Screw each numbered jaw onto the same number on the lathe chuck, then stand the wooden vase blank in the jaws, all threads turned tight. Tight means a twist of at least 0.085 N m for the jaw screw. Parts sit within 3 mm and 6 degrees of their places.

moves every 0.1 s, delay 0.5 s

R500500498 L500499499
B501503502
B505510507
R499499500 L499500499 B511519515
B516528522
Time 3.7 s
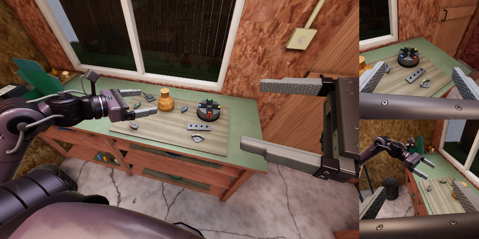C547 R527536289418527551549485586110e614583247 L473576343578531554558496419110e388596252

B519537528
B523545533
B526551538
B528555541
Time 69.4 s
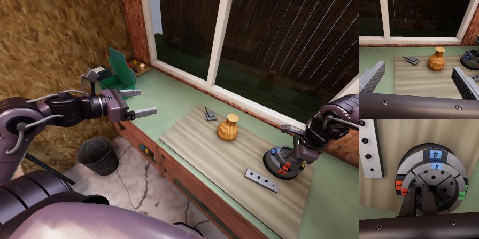C547 R613637319500600500551500586008e618538251 L473576343578531554558496419110e388596251

R499500498500557500500e499501502
R498500498500558500500e499500502
R498500499500558500500e499497501
R498500499500557500500
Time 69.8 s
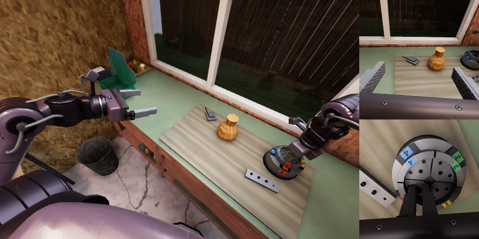C547 R614637319500600500599500513008e619544249 L473576343578531554558496419110e388596251

R497500499500557500500e499501502
R497500499500558500500
R497500499500557500500e499500502
R497500500500557500500e498500504
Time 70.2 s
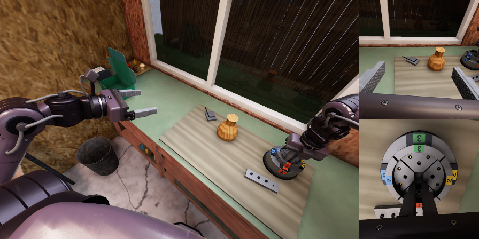C547 R614637319500600500580500440008e620544249 L473576343578531554558496419110e388596251

R497500500500558500500e498498503
R497500500500557501500
R497500501500557501500e499501502
R497500501501558500500e499499502
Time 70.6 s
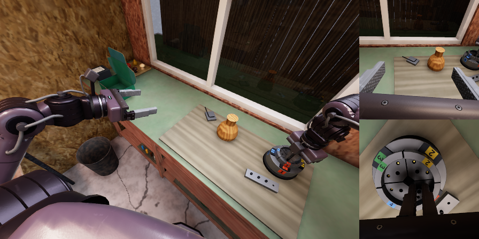C547 R614637319500600500505500400008e620544249 L473576343578531554558497419110e387596252

R497500501501557500500
R498499501501557500500e499500502
R498500502501557500500
R498500502501558500500e498497503
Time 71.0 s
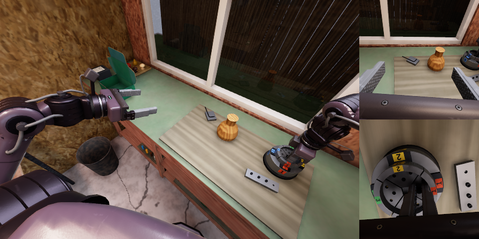C547 R614637319500600499427500432008e620544249 L473576343578531554558496419110e388596252

R499500502501556500500
R499500502501548500500
R499499501501537500500
R499499501501521500500
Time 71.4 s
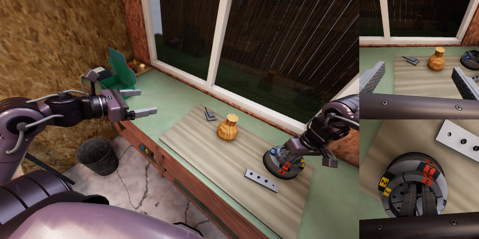C547 R614637319500600499403500523008e620545249 L473576343578531554558497419110e388596252

hold
hold
R500499501501499500510
R500499501501499500505
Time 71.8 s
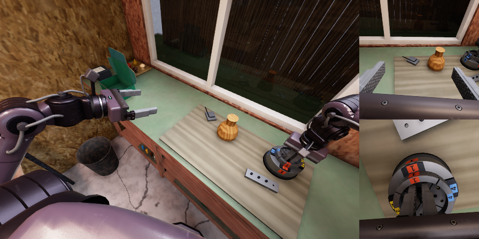C547 R613637319500600499438500579008e620545249 L473576343578531554558496419110e388596252

hold
hold
hold
R499499499500500500500
R499499499500498500500
